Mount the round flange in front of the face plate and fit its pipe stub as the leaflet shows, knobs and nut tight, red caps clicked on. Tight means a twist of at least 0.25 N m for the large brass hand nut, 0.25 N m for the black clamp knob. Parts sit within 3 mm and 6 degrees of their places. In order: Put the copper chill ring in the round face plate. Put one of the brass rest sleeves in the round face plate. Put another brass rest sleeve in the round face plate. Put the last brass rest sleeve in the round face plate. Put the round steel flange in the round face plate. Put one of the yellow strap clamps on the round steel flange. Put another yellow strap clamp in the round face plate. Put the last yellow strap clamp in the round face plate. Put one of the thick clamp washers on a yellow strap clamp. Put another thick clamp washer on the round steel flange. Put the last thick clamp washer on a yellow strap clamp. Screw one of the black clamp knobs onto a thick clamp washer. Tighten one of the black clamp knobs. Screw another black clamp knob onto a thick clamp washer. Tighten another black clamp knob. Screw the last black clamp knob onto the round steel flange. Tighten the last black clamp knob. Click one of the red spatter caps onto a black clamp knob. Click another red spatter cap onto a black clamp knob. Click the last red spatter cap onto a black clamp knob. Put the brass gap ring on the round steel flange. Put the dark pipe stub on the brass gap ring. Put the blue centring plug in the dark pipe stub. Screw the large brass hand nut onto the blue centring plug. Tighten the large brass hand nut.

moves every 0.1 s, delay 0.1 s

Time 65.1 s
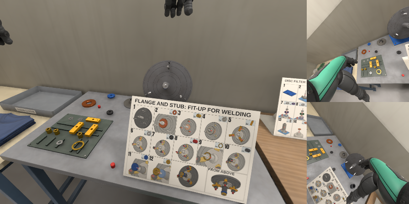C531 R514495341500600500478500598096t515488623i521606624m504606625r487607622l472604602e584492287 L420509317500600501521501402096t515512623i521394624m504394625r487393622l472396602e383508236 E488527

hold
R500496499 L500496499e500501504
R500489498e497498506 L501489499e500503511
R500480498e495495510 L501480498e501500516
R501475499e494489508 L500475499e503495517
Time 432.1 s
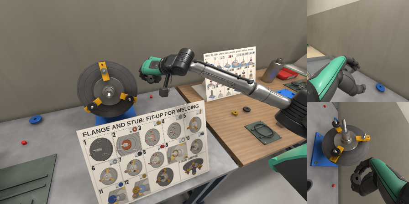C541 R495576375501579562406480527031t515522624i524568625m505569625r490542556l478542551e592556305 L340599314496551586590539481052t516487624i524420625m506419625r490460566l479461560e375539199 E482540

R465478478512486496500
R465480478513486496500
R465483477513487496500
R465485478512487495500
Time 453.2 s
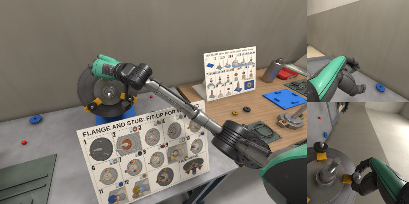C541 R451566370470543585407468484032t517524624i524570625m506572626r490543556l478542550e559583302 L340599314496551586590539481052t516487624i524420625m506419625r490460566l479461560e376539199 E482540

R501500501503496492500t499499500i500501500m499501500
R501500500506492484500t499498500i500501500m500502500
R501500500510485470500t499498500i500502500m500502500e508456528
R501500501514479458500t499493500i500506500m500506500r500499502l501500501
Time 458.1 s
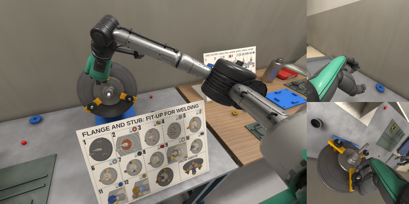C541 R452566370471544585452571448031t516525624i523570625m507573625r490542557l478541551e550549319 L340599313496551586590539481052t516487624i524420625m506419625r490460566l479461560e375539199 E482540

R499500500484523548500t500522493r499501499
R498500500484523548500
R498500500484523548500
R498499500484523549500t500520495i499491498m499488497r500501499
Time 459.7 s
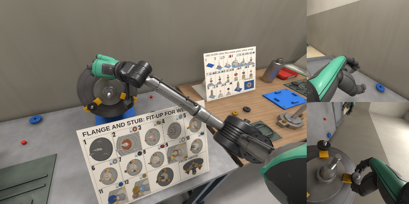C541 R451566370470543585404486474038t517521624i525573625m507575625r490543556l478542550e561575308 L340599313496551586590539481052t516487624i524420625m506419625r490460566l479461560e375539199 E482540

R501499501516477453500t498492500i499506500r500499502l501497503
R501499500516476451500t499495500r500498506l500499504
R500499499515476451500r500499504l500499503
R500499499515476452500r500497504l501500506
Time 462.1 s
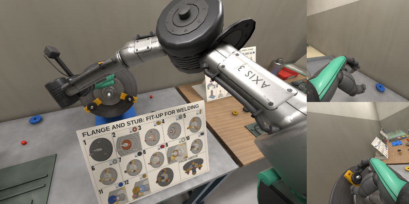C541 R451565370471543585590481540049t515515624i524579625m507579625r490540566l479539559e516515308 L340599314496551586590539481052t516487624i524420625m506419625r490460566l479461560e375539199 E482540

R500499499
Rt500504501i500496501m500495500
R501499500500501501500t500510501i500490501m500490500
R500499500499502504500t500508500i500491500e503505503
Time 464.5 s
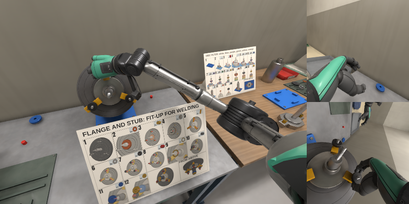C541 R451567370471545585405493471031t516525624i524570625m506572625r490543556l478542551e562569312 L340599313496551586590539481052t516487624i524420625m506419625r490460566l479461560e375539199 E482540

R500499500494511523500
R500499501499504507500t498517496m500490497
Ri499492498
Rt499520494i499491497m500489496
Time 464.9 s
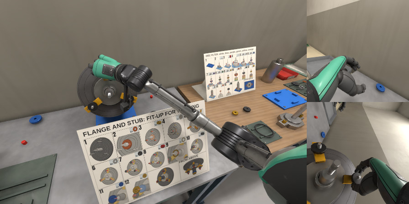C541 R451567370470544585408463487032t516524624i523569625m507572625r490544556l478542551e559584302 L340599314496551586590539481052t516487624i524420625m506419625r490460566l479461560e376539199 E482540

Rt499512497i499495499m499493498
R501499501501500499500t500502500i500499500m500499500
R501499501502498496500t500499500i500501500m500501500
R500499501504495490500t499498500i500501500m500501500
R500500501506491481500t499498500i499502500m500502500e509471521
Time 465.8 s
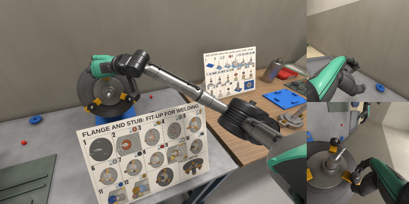C541 R451566370471542586410518461046t516517624i523577626m507578626r490542557l478541552e561560315 L340599313496551586590539481052t516487624i524420625m506419625r490460566l479461560e375539199 E482540

R500498500515476452500m499500500l500499503
R500498500515476452500r500500503
R500499500516477452500r500500502l500500502
R500499500516477452500r500499503
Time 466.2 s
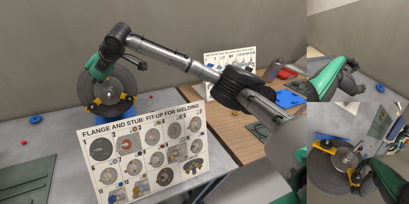C541 R452566371470543585462576448050t515514624i523579626m506579626r490541563l478539556e548542320 L340599313496551586590539481052t516487624i524420625m506419625r490460566l479461560e375539199 E482540

R500498500516477452500
R499498499516477452500l500500502
R499499499517477453500
R499499500517477453500
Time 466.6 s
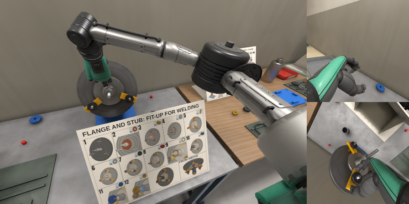C541 R452565371470544585537587468050t515514624i523579626m506579626r490540566l478539559e532531318 L340599313496551586590539481052t516487624i524420625m506419625r490460566l479461560e376539199 E482540

R499499500517477453500l501500501
R498499500517477452500
R498500500517477452500
R499500499517478455500e489504496
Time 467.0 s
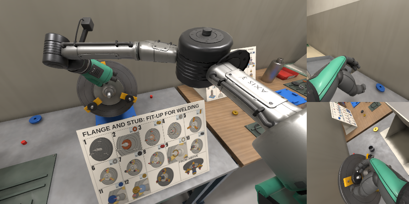C541 R451564371470544585589545508050t515514624i523579626m506579626r490540566l479539560e522525313 L340599313496551586590539481052t516487624i524420625m506419625r490460566l479461560e376539199 E482540

R498501498515480460500e493497497
R497503497513481464500e484468486
R499499499510487474500e482458481
R502500500505495487500
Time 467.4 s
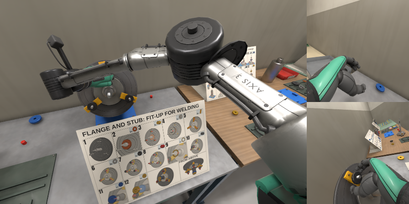C541 R450565370470543585591487539050t515514624i523579626m506579626r490540566l479539560e516516308 L340599313496551586590539481052t516487624i524420625m506419625r490460566l479461560e375539199 E482540

hold
hold
R501500501
hold
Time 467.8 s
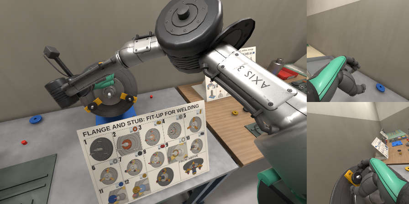C541 R451565371471543586590481540050t515514624i523579626m506579626r490540566l479539560e516515308 L340599313496551586590539481052t516487624i524420625m506419625r490460566l479461560e376539199 E482540

hold
R501500500
hold
hold
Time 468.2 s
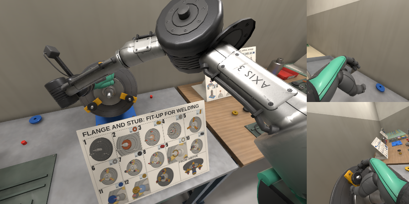C541 R451565371471543586590481540050t515514624i523579626m506579626r490540566l479539560e516515308 L340599314496551586590539481052t516487624i524420625m506419625r490460566l479461560e376539199 E482540

Rt500501500i500499500m500499500
R500499500499500501500t500506500i500494500m500493500
R500499500499501503500t500512500i500488500m500488500
R500499500497504508500t500502500i500498500m500498500e503507504
R500500500495507515500t500506499i500498499m500497498r500500499l500500499e507517509
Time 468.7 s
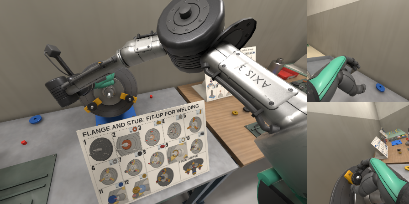C541 R451565371471543585591484539035t515522625i523571626m506572626r490540566l479539560e517516309 L340599314496551586590539481052t516487624i524420625m506419625r490460566l479461560e375539199 E482540

R500500500490514528500t501514496i499495498m500493496r500500497l500500497e510526512
R501500501486520540500t502524493i499489497m500488495
R502500501484523546500t502521494m500487496r500500497l501500497
R502500500484523547500t502522494i499489498m499486496r500500497
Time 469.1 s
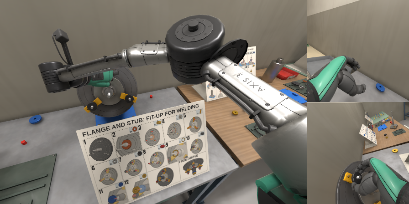C541 R451565371471543585594531516031t515525623i523570625m506573625r490540563l479539557e521525313 L340599313496551586590539481052t516487624i524420625m506419625r490460566l479461560e376539199 E482540

R502500500483523547500r500500497l501500498
R501500500483523547500r500500497l500500498
R501500500483523547500r500500497l500500498
R501500500484523547500
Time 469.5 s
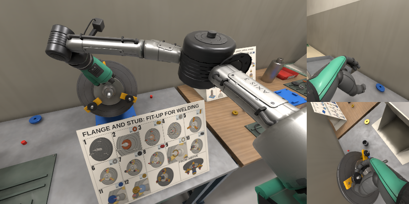C541 R452565371471544585559578480031t516525624i523570625m506572625r491540560l479539555e528529316 L340599313496551586590539481052t516487624i524420625m506419625r490460566l479461560e375539199 E482540

R500501500484523547500t501522493r499501498l500501498
R500500500484523548500
R500500500484523548500
R500500500484523547500m500486496r500501499l500501499
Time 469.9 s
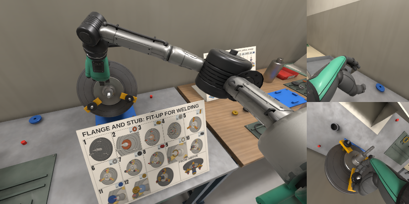C541 R452566371471544585477583449031t516525624i523570625m506572625r490540557l479540552e547544320 L340599313496551586590539481052t516487624i524420625m506419625r490460566l479461560e375539199 E482540

R500500500484523547500
R499500500484523548500
R499500501485523548500r500502499
R499499501485523547500
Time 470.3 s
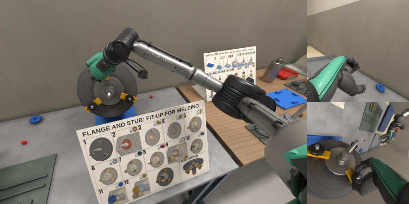C541 R452566370471544585417533454031t516525624i524570625m506572625r490541556l478541551e560562315 L340599313496551586590539481052t516487624i524420625m506419625r490460566l479461560e375539199 E482540

R499499500485523547500t499519495i499490498m500487496
R499499500486522545500t499521493i499489497m500486495
R500499501491514529500t498519494i499490497m499488496
R500499501497506511500t498517496i498492498m499489497
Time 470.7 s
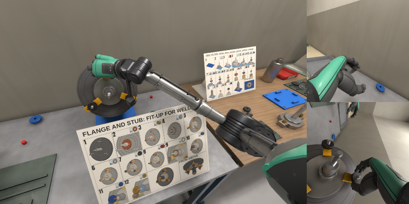C541 R451567370470544585407467484031t517525624i524570625m507572625r490543556l478541551e560583302 L340599313496551586590539481052t516487624i524420625m506419625r490460566l479461560e376539199 E482540

Rt498516496i498493499m499490497
R501499501t499519495i499492498m500489496
Rt499516496i499493498m500491497
Rt499505499i500498499m500497499
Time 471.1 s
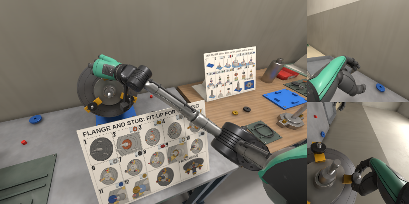C541 R451567370470543585408463487032t517524624i524570625m507572625r490543556l478541551e559584301 L340599313496551586590539481052t516487624i524420625m506419625r490460566l479461560e376539199 E482540

R501499501501499497500t500499500i499500500m499500500
R501499501503496492500t500498500i500501500m499501500
R500499501506492484500t499498500i500501500m500501500
R500500501510486470500t499498500i500502500m500502500e511455529
R501501501514480458500t499494500i500505500m500505500r500499501l500499501
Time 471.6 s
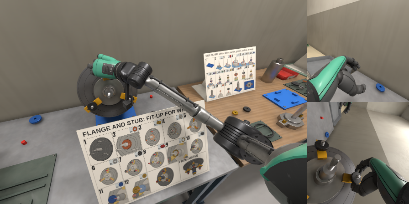C541 R451566371470543585406474480036t517522624i524573625m506574625r490543556l478541551e561579305 L340599313496551586590539481052t516487624i524420625m506419625r490460566l479461560e376539199 E482540

R501500500516476451500t499493500i499507500r500497503l500499504e494440530
R502501500516475449500t499495500r500498506l500499503
R500500499516475449500i500502500r500499504l501499506
R500498500516476450500i500499500r500500503l501499504
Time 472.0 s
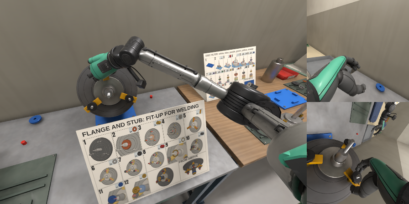C541 R452566371470542586428548451049t516515624i523580625m506578625r490540560l478540555e556551319 L340599313496551586590539481052t516487624i524420625m506419625r490460566l479461560e375539199 E482540

R500499500516476450500t499500500r500500502l501499504
R500499500516476451500r500500502
R500498500516476451500r500500502l500500501
R500498499517477451500r500500502
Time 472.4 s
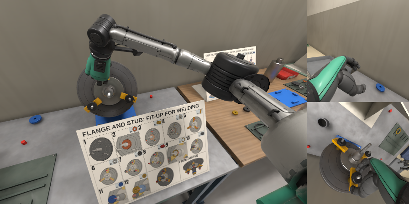C541 R452566371469543585488587452049t515515624i523579625m506579625r490540563l479539559e544539320 L340599313496551586590539481052t516487624i524420625m506419625r490460566l479461560e376539199 E482540

R500499499517477450500r500500502
R499499500517477450500
R499499500518476451500
R499500500518476451500e476484489
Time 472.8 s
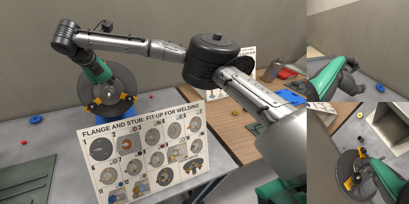C541 R452565371470544585569571487049t515515624i523579625m506579625r490540566l479539559e526527315 L340599313496551586590539481052t516487624i524420625m506419625r490460566l479461560e376539199 E482540

R499500500518477451500e482492490
R499500500517477452500e489503495
R497501497515478457500e490488493
R497501496514480461500e481457480
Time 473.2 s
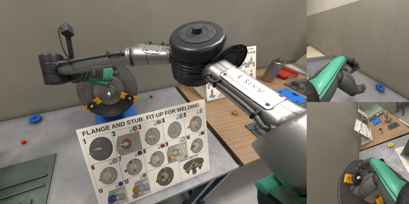C541 R451565371471544585595509528049t515515624i523579625m506579625r490540566l479539559e520523312 L340599313496551586590539481052t516487624i524420625m506419625r490460566l479461560e376539199 E482540

R498503497514481463500e466442461
R501500499513483465500e458447447
R504499500508490476500e471470461
R504499500503497490500e488489483
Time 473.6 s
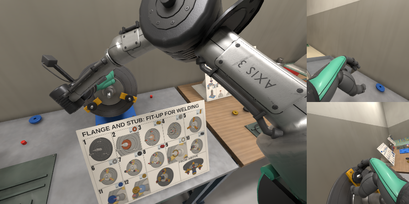C541 R451565371470542586576456548049t515515624i523578625m506579625r490540566l479539559e506504295 L340599314496551586590539481052t516487624i524420625m506419625r490460566l479461560e376539199 E482540

hold
hold
R500501501
Rt500502500i500499500m500498500
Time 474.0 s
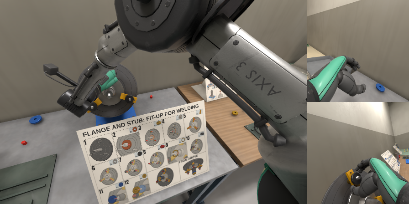C541 R451565371471542586573453549049t515515624i523578625m506579625r490540566l479539559e505504294 L340599313496551586590539481052t516487624i524420625m506419625r490460566l479461560e375539199 E482540

R498500499t500507500i500493500m500493500
R497500499499500502500t500512500i500488500m500488500
R498500500497503507500t500502500i500499500m500499500
R499500500495506513500t501506499i500500499m500497498r500500499l500500499e509507512
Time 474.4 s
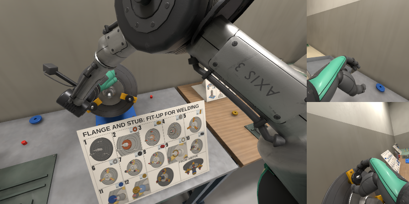C541 R451565371471543586575455548034t515523624i524571625m506574626r490540566l479539559e506504295 L340599314496551586590539481052t516487624i524420625m506419625r490460566l479461560e375539199 E482540

R498501500491512526500t502514496i499496498m500492496r500500497l501500497e519518526
R499501500486519539500t502522494i499490498m499487496e528530536
R500499501483523547500t501518495r500500497l501501497e530538536
R501500501482524549500t501518495i499487498m500483496r500500497e528542530
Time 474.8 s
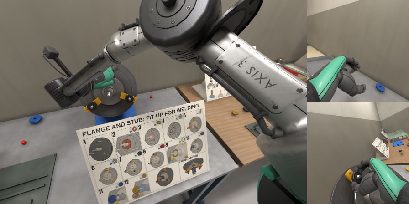C541 R450565371471543585594498534032t516527623i524572625m506575625r490540563l479539557e515515307 L340599313496551586590539481052t516487624i524420625m506419625r490460566l479461560e375539199 E482540

R502501501482524549500r500500497l500500498
R501501501482524549500t501519494r500500497l500500498
R500501500483524550500t500521494i498490498m499486496l500500498
R500502500483524550500r500501498l500501498
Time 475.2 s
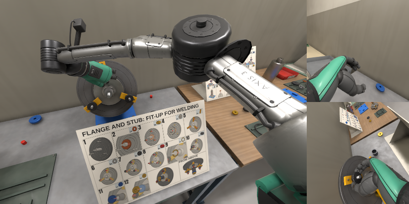C541 R451565371471544585576565493031t516525624i525570625m507573626r491540559l479540554e526524315 L340598314496551586590539481052t516487624i524420625m506419625r490460566l479461560e375539199 E482540

R499502500483524549500
R499502500482523549500
R498502500482523549500t500522493r499501499l500501499
R498501500483523549500
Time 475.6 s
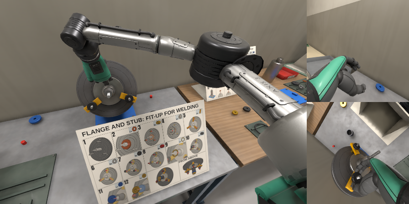C541 R452565371471544585509590457031t516525624i524570625m506573626r491541558l479541552e541533320 L340598313496551586590539481052t516487624i524420625m506419625r490460566l479461560e375539199 E482540

R498501500483524549500
R497501500483524550500r500501499
R497500500484524550500
R497500500484523550500
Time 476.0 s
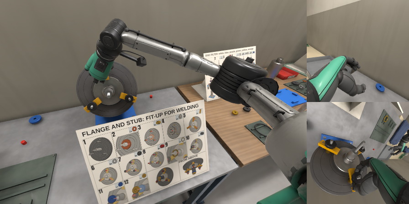C541 R452566371471544585436557449031t516525624i524570625m506573626r490542557l478542552e557549319 L340598313496551586590539481052t516487624i524420625m506419625r490460566l479461560e375539199 E482540

R496500500484523550500
R496499500484523548500
R497498501490516534500
R497497501497507516500
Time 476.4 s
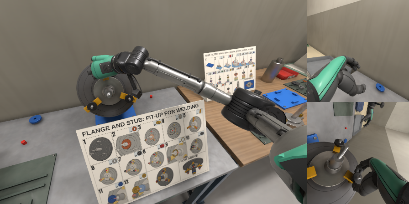C541 R451567370471545584405491472031t512525623i524569625m507573626r490542556l478542551e564569311 L340598313496551586590539481052t516487624i524420625m506419625r490460566l479461560e375539199 E482540

Rt507522494i498492498m499486495r500501499l500500499
R498496502
Rt507520495i498494498m499489496
R498497502501500500500t502508499i499497500m500495499
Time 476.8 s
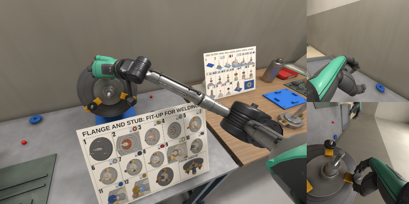C541 R451567370470544585405484475031t512524623i525568625m507573625r490543556l478542551e564570310 L340598313496551586590539481052t516487624i524420625m506419625r490460566l479461560e375539199 E482540

R498497502501499499500t499500500i500501500m500501500r500499501l500500501
R499497502503497494500t499499500
R499497502505494488500t499499500i500502500m500502500
R499498501509488476500t499499499i500501500m500503500
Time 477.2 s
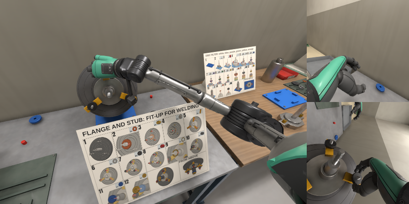C541 R451567371470544585405488473035t512522624i525570625m507574626r490542556l478542551e565568311 L340598314496551586590539481052t516487624i524420625m506419625r490460566l479461560e375539199 E482540

R499499501513481463500t499496499i500504500m500505500
R500498500516478456500t502493500i499507500m500505500r500499504l500500501
R500498499516477455500t503494501m500502500l501497503
R500499499515477454500t503497501r500499507l501499503
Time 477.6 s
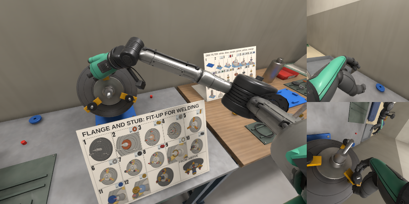C541 R451566371470542585425544452047t512516624i525576625m507579626r490541559l478541552e558547319 L340598313496551586590539481052t516487624i524420625m506419625r490460566l479461560e375539199 E482540

R500498500515478454500l501499505
R500498500516478454500t501500500i500501500r500500504
R499498500516478454500l500499504
R499498500516478454500r500500501l500500502
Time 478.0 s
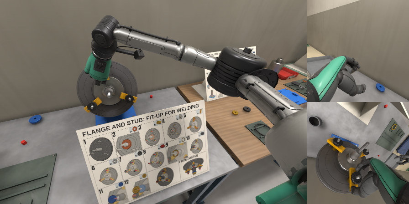C541 R451566371470543585487587452049t514515624i524578625m507579626r490541565l479539558e542533320 L340599313496551586590539481052t516487624i524420625m506419625r490460566l479461560e376539199 E482540

R499498500515479456500
R499499499511486470500
R499500500505494487500
R501500500
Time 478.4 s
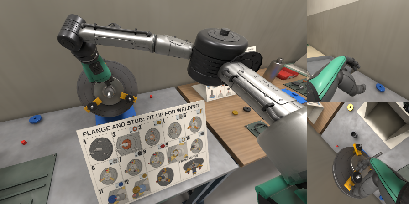C541 R451565371470543585543586471049t514514624i524579625m507579626r490541566l479539559e532527317 L340599313496551586590539481052t516487624i524420625m506419625r490460566l479461560e376539199 E482540

R501500500
hold
hold
hold
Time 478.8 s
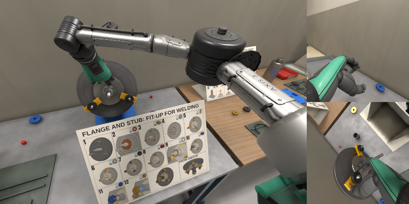C541 R451565371470544585543585471049t514514624i524579625m507579626r490541566l479539559e531527317 L340598313496551586590539481052t516487624i524420625m506419625r490460566l479461560e375539199 E482540

R498501499
hold
R500500500
hold
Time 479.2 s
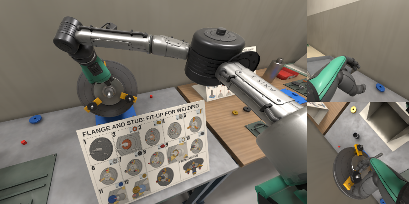C541 R451565371470544585543585471049t514514624i524579625m507579626r490541566l479539559e531527317 L340599313496551586590539481052t516487624i524420625m506419625r490460566l479461560e376539199 E482540

hold
Rt501505500i500496500m499495499
Rt501510500i500490500m499489499
Rt500512500i500489500m500488500
Rt500510500m500497500
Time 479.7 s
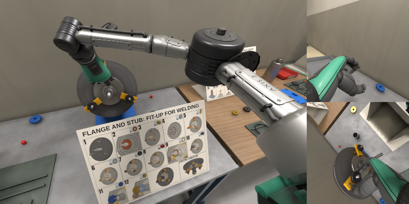C541 R451566371470544585543585471036t515521624i524573625m506573625r490541566l479539559e531527317 L340599313496551586590539481052t516487624i524420625m506419625r490460566l479461560e376539199 E482540

Rt500504499i499498499
Rt502518495i498492498m500492496r500500498l500500498
Rt503530489i498485496m500484494r500500497
Rt503531488i498483495m499483493l501500497
